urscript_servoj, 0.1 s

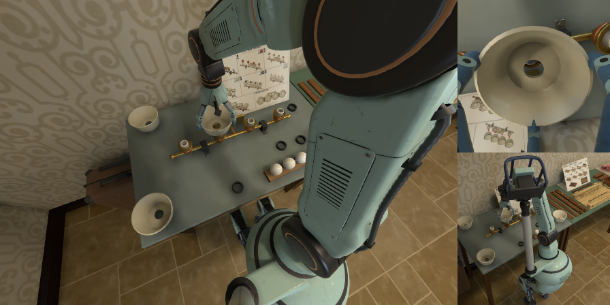R joints -11 9 104 -2 57 -38, 424 83 173, 0 1 -100, 64 77 0, 127, tips 0 -73 147, 63 37 147, -59 34 147. Torso joints 196. Base. Head -22 62. Camera 36 186 625, 44 -18 -88, -38 -93 0
servoj([-0.1925, 0.1569, 1.8111, -0.0346, 0.9936, -0.6680])
rq_move(27)
set_thumb([0.000, -0.073, 0.147])
set_index([0.063, 0.037, 0.147])
set_middle([-0.059, 0.034, 0.147])
set_torso([0.196])
set_base([0.000, 0.000, 0.0000])
set_head([-0.3845, 1.0804])

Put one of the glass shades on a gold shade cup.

servoj([-0.1921, 0.1289, 1.8560, -0.0349, 0.9872, -0.6674])
rq_move(53)
set_thumb([0.000, -0.039, 0.148])
set_index([0.018, 0.009, 0.145])
set_middle([-0.016, 0.009, 0.143])
